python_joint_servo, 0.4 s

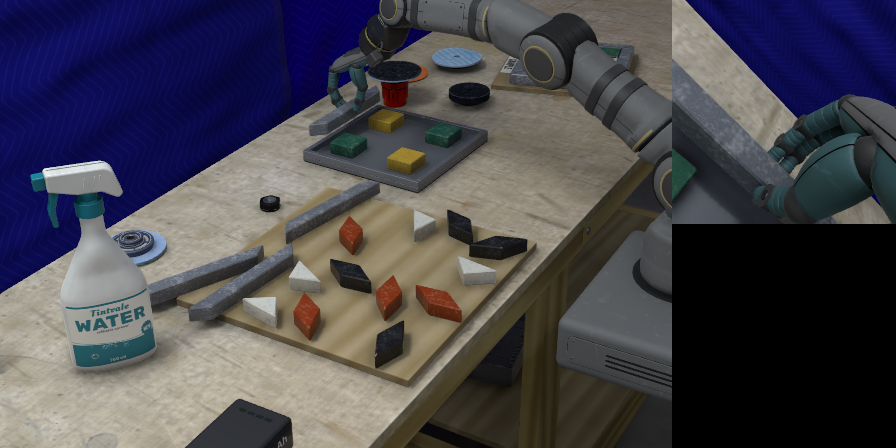R joints 8 55 -12 43 23 48 -21, 697 -115 63, 0 0 -100, 100 -2 0, 17, tips 13 24 104, 19 54 105, 6 54 105. Torso joints 510. Base. Camera -267 1331 802, 50 -72 -49, -83 -55 -4
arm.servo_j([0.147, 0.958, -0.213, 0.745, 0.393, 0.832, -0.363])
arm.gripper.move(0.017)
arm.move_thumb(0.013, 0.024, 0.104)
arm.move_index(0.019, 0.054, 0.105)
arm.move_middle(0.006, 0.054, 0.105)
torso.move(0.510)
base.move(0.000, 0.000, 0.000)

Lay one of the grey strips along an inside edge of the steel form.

arm.servo_j([0.128, 0.936, -0.216, 0.830, 0.388, 0.761, -0.363])
arm.gripper.move(0.002)
arm.move_thumb(0.015, 0.047, 0.096)
arm.move_index(0.018, 0.044, 0.102)
arm.move_middle(0.005, 0.044, 0.100)
